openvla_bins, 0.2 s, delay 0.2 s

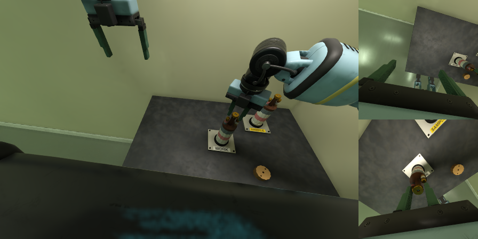R 212 -18 450, 0 62 78, 79 48 -38, 31. L -158 -201 363, 0 62 79, 99 10 -8, 110. Base. Camera 555, 0 -62 -79

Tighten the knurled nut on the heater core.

128 128 128 128 74 63 73 128 128 128 128 128 128 255 128 128 128
